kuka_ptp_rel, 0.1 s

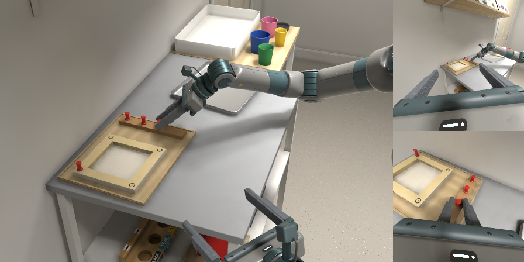R joints 31 46 -24 103 -142 66 23, 743 -394 862, 73 7 -68, 9 -100 -1, 30. L joints 15 32 15 135 -94 72 -10, 527 205 1080, 56 -81 -16, -81 -58 12, 128. Torso joints 671. Base. Camera 514 849 1726, 7 -81 -58, -100 -9 0

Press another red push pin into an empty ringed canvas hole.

R: PTP_REL {A1 0.03, A2 -0.01, A3 -0.01, A4 -0.06, A5 0.04, A6 0.01, A7 -0.03}
R: GRIP(0.0)
